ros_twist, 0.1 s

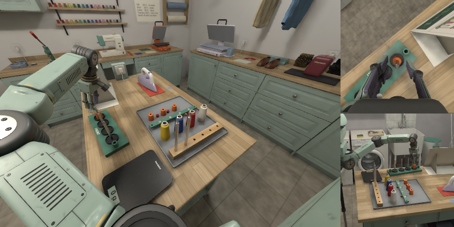R 862 141 1006, 16 26 -95, 87 -50 0, 46. Base. Head -24 40. Camera 234 -34 1356, 70 -31 -64, -40 -91 0

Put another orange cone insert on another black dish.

twist: {linear: {x: -0.015, y: -0.078, z: 0.205}, angular: {x: -0.03, y: 0.06, z: -0.35}}
gripper: {position: 0.046}
cmd_vel: {linear: {x: 0.000, y: 0.000}, angular: {z: 0.00}}
head: {pan: 0.00, tilt: 0.00}
